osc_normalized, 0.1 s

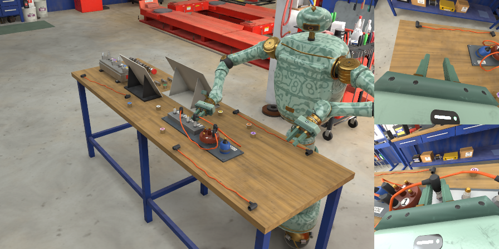R 591 -296 97, 92 25 -29, 26 -96 0, 21. L 476 273 183, 78 -15 -61, -19 -98 -1, 34. Base. Camera 1688 1107 1038, -52 -70 -48, -80 60 0

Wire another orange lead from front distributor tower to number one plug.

[0.000, 0.000, 0.000, 0.000, 0.000, 0.000, 1.00, 0.000, 0.000, 0.000, 0.000, 0.000, 0.000, 0.38, 0.000, 0.000, 0.000]
